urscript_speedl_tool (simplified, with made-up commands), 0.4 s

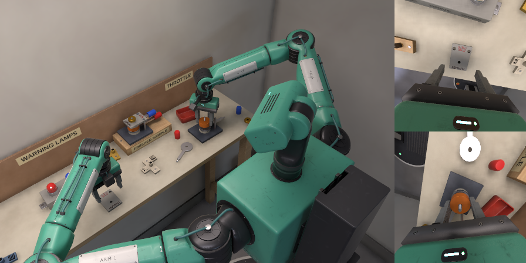R 10 978 1085, 0 100 0, -95 0 31, 47. L -324 973 726, 1 100 1, 72 -1 69, 76. Base. Camera 1041, -1 69 72, 100 2 0

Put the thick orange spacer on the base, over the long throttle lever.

right: speedl(in_tool([-0.001, -0.002, 0.026, 0.00, 0.00, 0.00]), a=5)
right: rq_move(170)
left: speedl(in_tool([0.000, 0.000, 0.000, 0.00, 0.00, 0.00]), a=5)
left: rq_move(78)
set_base([0.000, 0.000, 0.000])
